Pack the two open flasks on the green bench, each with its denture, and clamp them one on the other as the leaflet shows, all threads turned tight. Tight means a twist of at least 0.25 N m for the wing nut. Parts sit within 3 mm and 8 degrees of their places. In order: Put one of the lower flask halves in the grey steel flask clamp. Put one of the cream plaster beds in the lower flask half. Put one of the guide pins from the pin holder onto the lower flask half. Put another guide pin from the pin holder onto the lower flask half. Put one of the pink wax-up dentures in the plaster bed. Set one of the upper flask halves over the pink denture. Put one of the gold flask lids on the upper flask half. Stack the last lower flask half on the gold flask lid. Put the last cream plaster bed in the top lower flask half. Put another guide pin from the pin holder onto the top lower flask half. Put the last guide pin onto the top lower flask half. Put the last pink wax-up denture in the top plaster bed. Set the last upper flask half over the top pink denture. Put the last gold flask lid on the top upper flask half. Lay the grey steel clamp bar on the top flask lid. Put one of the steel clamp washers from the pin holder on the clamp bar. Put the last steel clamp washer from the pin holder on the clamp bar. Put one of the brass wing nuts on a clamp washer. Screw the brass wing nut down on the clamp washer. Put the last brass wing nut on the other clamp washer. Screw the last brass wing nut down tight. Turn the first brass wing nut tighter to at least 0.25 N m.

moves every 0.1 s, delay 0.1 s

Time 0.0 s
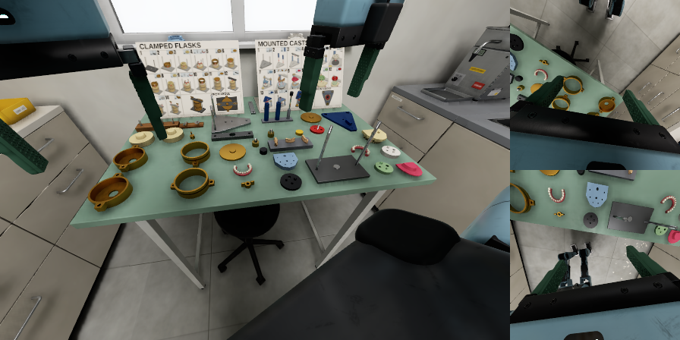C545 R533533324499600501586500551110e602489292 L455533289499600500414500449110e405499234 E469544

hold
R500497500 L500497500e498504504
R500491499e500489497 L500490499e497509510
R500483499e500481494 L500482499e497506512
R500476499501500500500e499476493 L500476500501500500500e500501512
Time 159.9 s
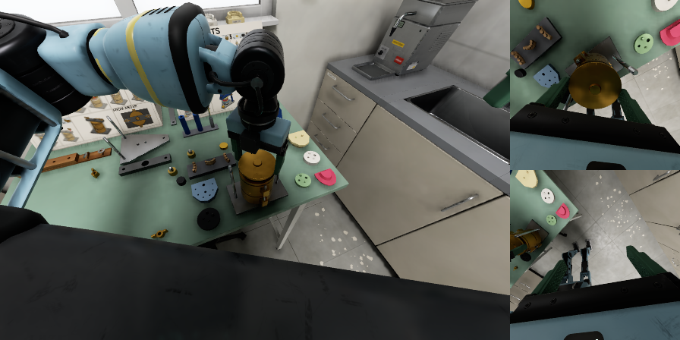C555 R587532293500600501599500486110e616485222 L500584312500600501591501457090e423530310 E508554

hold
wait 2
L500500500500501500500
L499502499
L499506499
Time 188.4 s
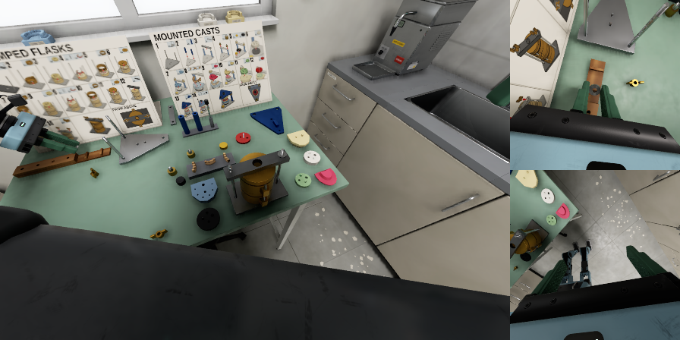C555 R587531293500600501599500486110e616484222 L352603346553582522537500407021e362550269 E508554

hold
hold
hold
B497495507
B491487518
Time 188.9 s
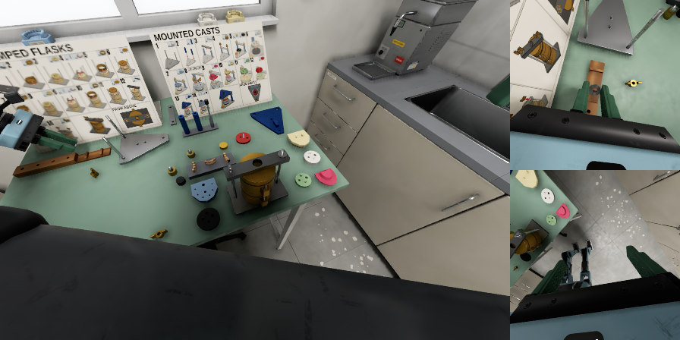C555 R587531293500600501599500486110e616484222 L352603346553582522537500407021e362550269 E508554

B485479529
B481473535
B480471538
B481473537
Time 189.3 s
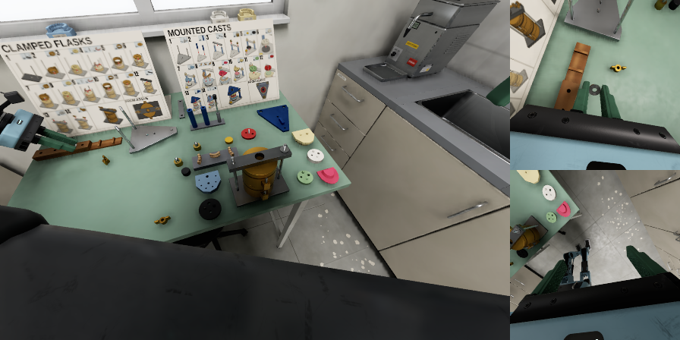C554 R587531293500600501599500486110e618484223 L352603346553582522537500407021e362550266 E508554

B485477532
B490484522
B495493509
hold
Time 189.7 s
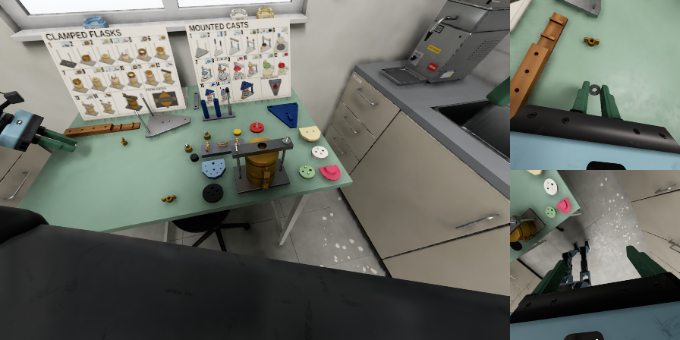C554 R587531293500600501599500486110e616484222 L351603346553582522537501407021e361550269 E508554

hold
hold
hold
hold
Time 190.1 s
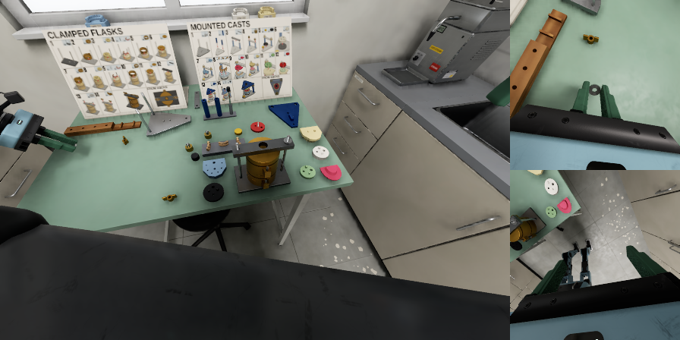C555 R587531293500600501599500486110e617484222 L352603346553582522537500407021e362550269 E508554

hold
hold
L512496499499498501500
L524491497499495503500
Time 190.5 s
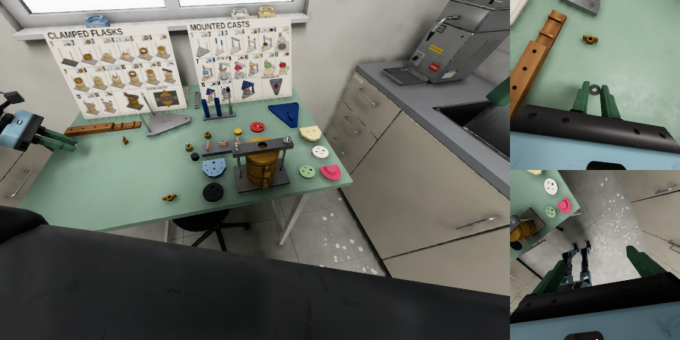C555 R587531293500600501599500486110e616484222 L352603346553582522538500407021e361549266 E508554

L532488495499493504500
L537487494499492504500
L541485495498491504500
L545484494497489504500
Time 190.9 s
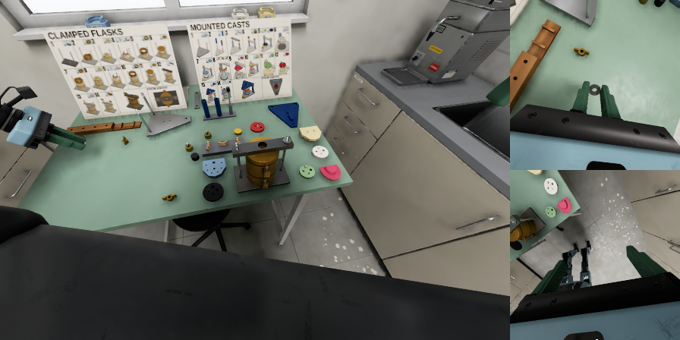C555 R587531293500600501599500486110e616484222 L367598344545586525548501412021e355546254 E508554

L549484493496488505500
L550483493496489505500
L549482493496489505500
L549483493496488504500
